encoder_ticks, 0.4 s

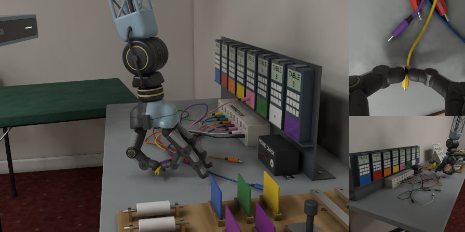R joints 29 56 3 108 -6 10 -10, 625 -272 20, 9 -2 -100, 98 -19 9, 2, tips 0 -15 156, 30 110 168, 0 11 159, -30 109 169. Torso joints 628. Base. Camera 704 -1193 411, -5 96 -27, 100 4 -3
2373,2689,2080,3282,1983,2162,1930,2,0,-15,156,30,110,168,0,11,159,-30,109,169,628,0,0,2048

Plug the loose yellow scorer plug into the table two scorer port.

2384,2662,2090,3315,1982,2128,1926,0,0,2,146,30,97,175,0,-17,140,-30,97,175,628,0,0,2048
